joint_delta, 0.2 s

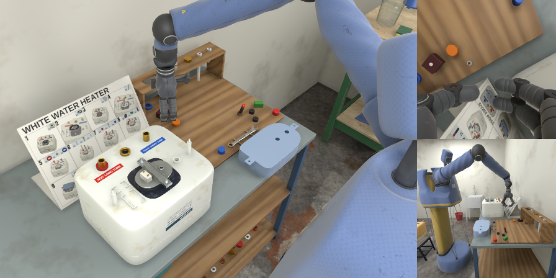R joints 112 23 -126 90 -63 21 5, 852 -139 167, -1 0 -100, -87 50 1, 20, tips 0 -22 159, 15 20 160, -15 20 160. Torso joints 706. Base. Camera -12 527 1113, 50 -52 -70, -67 -74 7

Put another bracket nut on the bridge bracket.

R464509498473510472321499t500500500i500500500m500500500 T499 B500500500
